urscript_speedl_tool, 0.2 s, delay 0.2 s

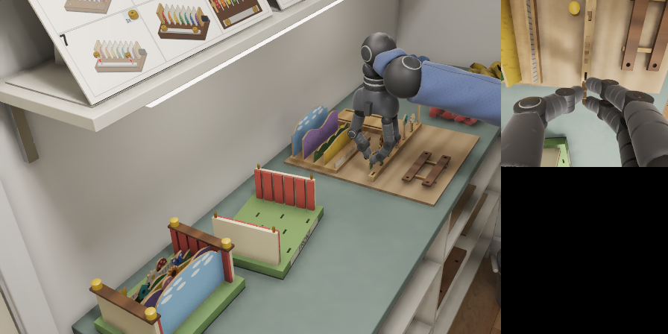R 252 685 1151, -1 100 0, 82 1 -57, 0, tips 0 -11 176, 15 10 178, -15 10 178. Base. Camera 1595, -4 52 85, 100 7 0

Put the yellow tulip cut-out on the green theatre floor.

speedl(in_tool([-0.234, -0.001, -0.040, 0.05, -0.02, -0.15]), a=5)
rq_move(255)
set_thumb([0.000, 0.000, 0.000])
set_index([0.000, 0.000, 0.000])
set_middle([0.000, 0.000, 0.000])
set_base([0.000, 0.000, 0.00])
